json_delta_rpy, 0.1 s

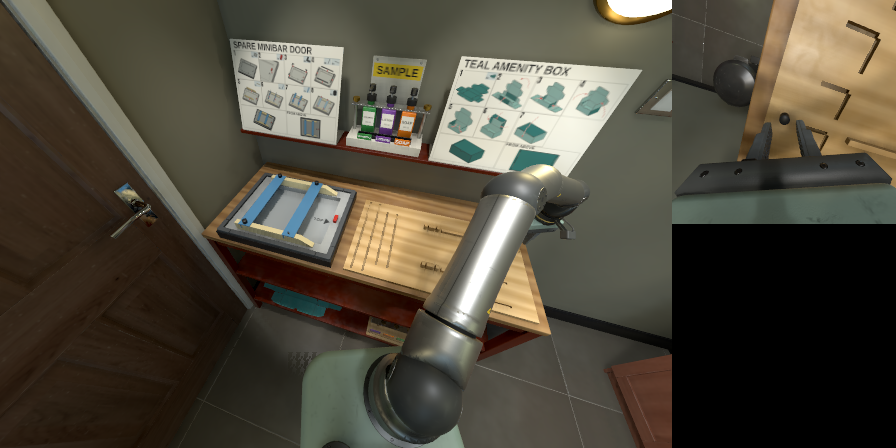R 442 -529 62, 0 0 -100, -3 100 0, 34. Base. Camera 10 146 697, 65 -4 -75, -6 -100 0

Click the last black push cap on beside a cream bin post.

{"arm": {"position": {"x": 0.1, "y": 0.1, "z": -8.4}}}
